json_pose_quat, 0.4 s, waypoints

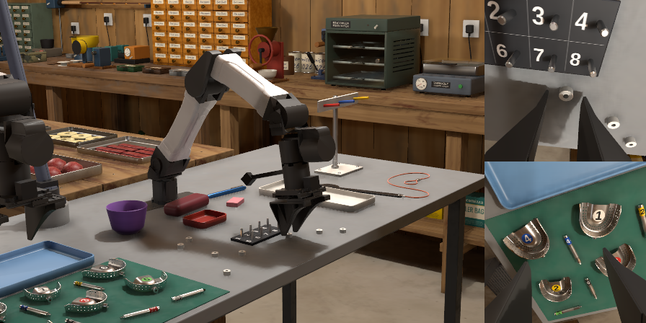R 399 -295 119, 5 2 -100, -2 100 2, 75. L 485 307 17, 18 -1 -98, -2 100 -1, 34. Camera 1638 -897 549, -71 66 -22, 68 73 -2
{"right": {"position": [0.399, -0.295, 0.119], "rotation": [0.025, -0.008, 1.000, 0.008], "gripper": 0.075}, "left": {"position": [0.485, 0.307, 0.017], "rotation": [0.093, -0.011, 0.996, -0.004], "gripper": 0.034}}

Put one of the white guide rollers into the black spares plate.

{"left": {"position": [0.484, 0.307, 0.012], "rotation": [0.095, -0.011, 0.995, -0.004]}}
